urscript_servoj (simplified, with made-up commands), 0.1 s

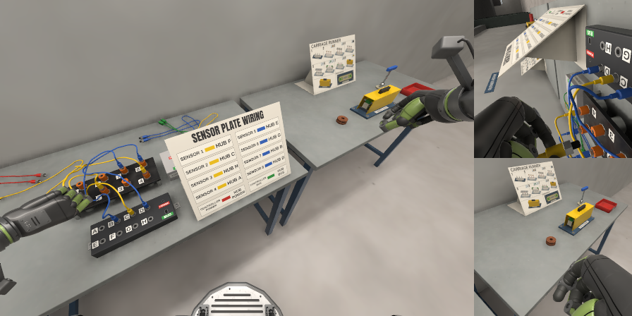R joints 54 80 -30 121 67 -81 84, 467 -361 341, 29 37 -88, 77 -63 -1, 11, tips 17 29 106, 17 65 108, 6 44 74, -10 40 66, -22 39 60. L joints -27 28 51 120 91 -67 -114, 356 446 167, 82 24 -52, -31 95 -6, 2, tips 18 -35 106, 18 -57 108, 7 -45 62, -10 -43 56, -22 -42 51. Torso joints 453. Base. Head 0 48. Camera 99 0 620, 67 0 -74, 0 -100 0
right: servoj([0.9450, 1.4035, -0.5322, 2.1126, 1.1627, -1.4065, 1.4691])
right: rq_move(227)
right: set_thumb([0.017, 0.029, 0.106])
right: set_index([0.017, 0.065, 0.108])
right: set_middle([0.006, 0.044, 0.074])
right: set_ring([-0.010, 0.040, 0.066])
right: set_little([-0.022, 0.039, 0.060])
left: servoj([-0.4671, 0.4884, 0.8949, 2.0961, 1.5959, -1.1678, -1.9916])
left: rq_move(251)
left: set_thumb([0.018, -0.035, 0.106])
left: set_index([0.018, -0.057, 0.108])
left: set_middle([0.007, -0.045, 0.062])
left: set_ring([-0.010, -0.043, 0.056])
left: set_little([-0.022, -0.042, 0.051])
set_torso([0.453])
set_base([0.000, 0.000, 0.0000])
set_head([0.0005, 0.8387])

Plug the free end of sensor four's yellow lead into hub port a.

right: set_little([-0.021, 0.039, 0.059])
left: servoj([-0.5029, 0.3698, 0.8972, 2.0708, 1.6472, -1.1695, -2.2641])
left: rq_move(255)
left: set_thumb([0.019, -0.050, 0.097])
left: set_index([0.022, -0.042, 0.099])
set_head([-0.0010, 0.8372])
